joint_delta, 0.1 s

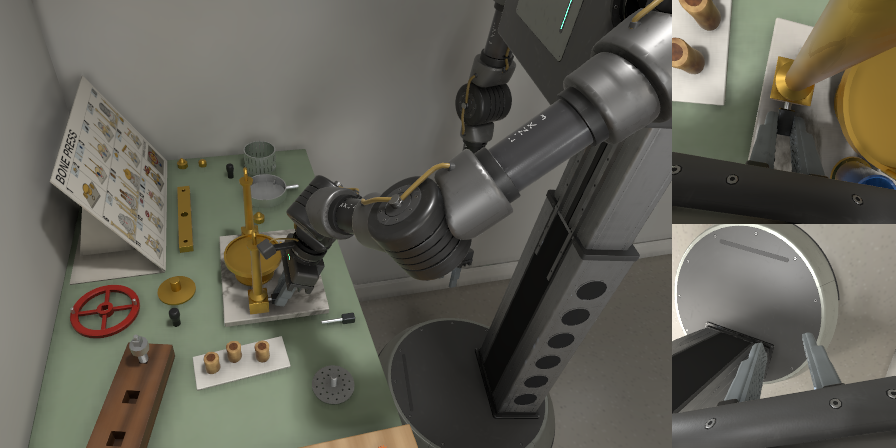R joints 4 6 -115 22 6 -3 -94, 83 -172 523, 3 24 -97, 47 -86 -19, 40. L joints 50 16 -92 70 -43 -48 134, 540 138 803, 37 6 -93, 17 -98 0, 15. Torso joints 926. Base. Camera 491 785 1572, -6 -75 -66, -100 3 6

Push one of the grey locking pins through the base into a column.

R500501501501500499499500 L503498502491501506494485 B500500500
